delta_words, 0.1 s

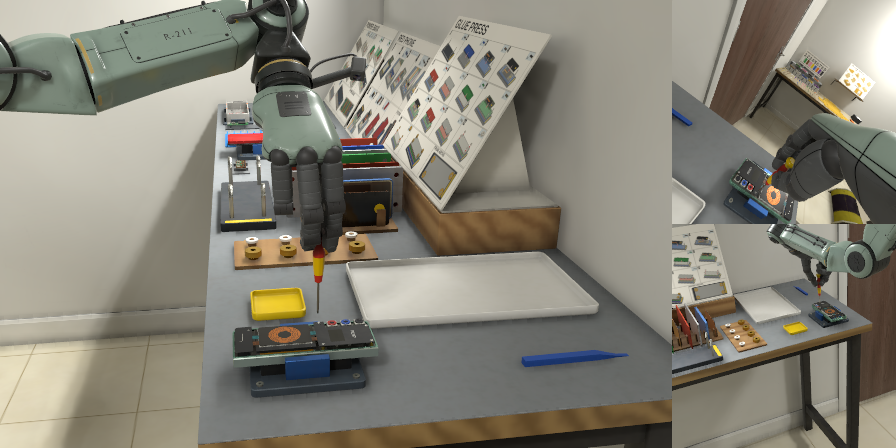R -21 275 706, 4 99 -11, 18 -12 -98, 1, tips 21 45 149, 31 67 151, 8 63 149, -14 50 69. Base. Camera 425, 0 35 94, 100 0 0

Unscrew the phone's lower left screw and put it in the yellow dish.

R down 1 cw 6 tipleft 1 close 1t501505499i498493498m500500500r500500500 B500500500
